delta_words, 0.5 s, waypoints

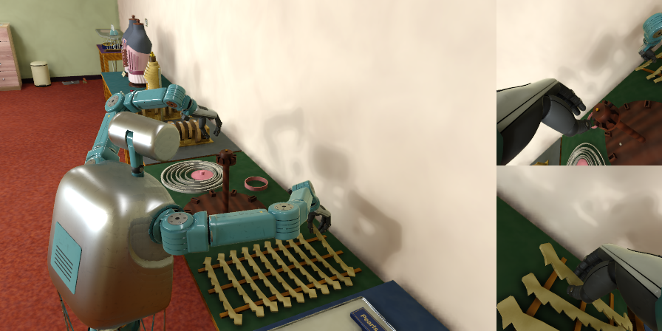R 304 868 1228, -8 100 0, 93 7 35, 19, tips 15 28 124, 21 62 125, 4 63 126. L -123 549 1404, 16 97 18, -87 23 -44, 20, tips 16 -29 124, 21 -64 125, 4 -64 125. Base. Camera 950, 2 44 90, 100 -4 0

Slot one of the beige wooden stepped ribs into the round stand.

R left 61 up 58 away 10 tipaway 1 cw 14 tipleft 15 close 15t501515496i500491497m500494498 L right 49 down 36 near 76 tipaway 10 cw 12 tipright 8 close 9t500497500i500503500m499501500 B500500500
